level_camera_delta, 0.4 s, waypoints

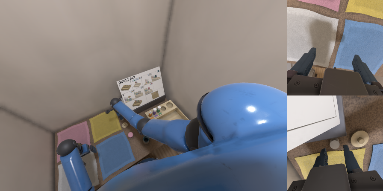R -215 846 438, 0 100 0, 50 0 -87, 42. L -376 764 110, 0 100 0, 87 0 50, 94. Base. Camera 911, 0 78 63, 100 0 0

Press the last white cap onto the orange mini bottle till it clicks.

R500503500 L500500500 B500500500
